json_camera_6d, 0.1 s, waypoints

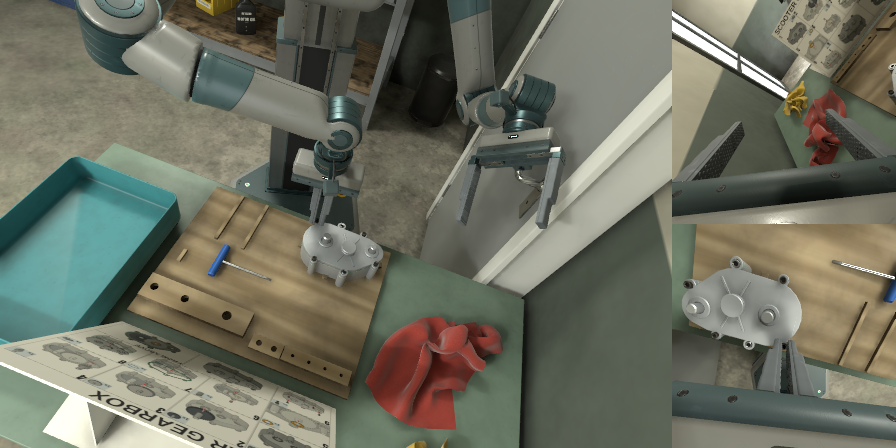R -39 -14 858, -18 58 80, -97 -26 -3, 8. L 282 -10 686, -34 90 -28, -68 -3 73, 128. Base. Camera 757, 18 -58 -79
{"right": {"position": [-0.039, -0.014, 0.858], "rotation": [-0.187, 0.776, -0.603, -0.966, -0.256, -0.029], "gripper": 0.008}, "left": {"position": [0.282, -0.010, 0.686], "rotation": [-0.646, -0.439, -0.624, -0.683, -0.033, 0.730], "gripper": 0.128}, "base": [0.000, 0.000, 0.000]}

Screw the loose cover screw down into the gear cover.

{"right": {"position": [-0.038, -0.015, 0.857], "rotation": [-0.931, 0.167, -0.325, -0.321, -0.798, 0.511], "gripper": 0.000}, "left": {"position": [0.282, -0.010, 0.686], "rotation": [-0.646, -0.438, -0.625, -0.682, -0.035, 0.730], "gripper": 0.128}, "base": [0.000, 0.000, 0.000]}
